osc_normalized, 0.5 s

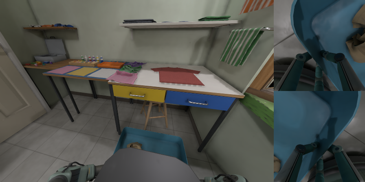R 332 -216 95, 0 0 -100, -100 -1 0, 1, tips 0 -7 146, 3 7 145, -8 7 143. L 332 217 95, 0 0 -100, 100 0 0, 0, tips 0 10 146, 6 -4 145, -5 -4 146. Base. Head 12 31. Camera 112 19 1071, 84 18 -52, 21 -98 0

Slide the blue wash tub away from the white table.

[0.000, 0.001, 0.035, 0.000, 0.000, 0.000, 0.81, 0.000, 0.008, -0.008, 0.007, -0.008, 0.001, -0.007, -0.002, 0.000, 0.002, -0.005, 0.035, 0.000, 0.000, 0.000, 0.73, 0.000, 0.000, 0.000, 0.000, 0.000, 0.000, 0.000, 0.000, 0.000, 0.000, 0.000, 0.000, 0.000, 0.000]
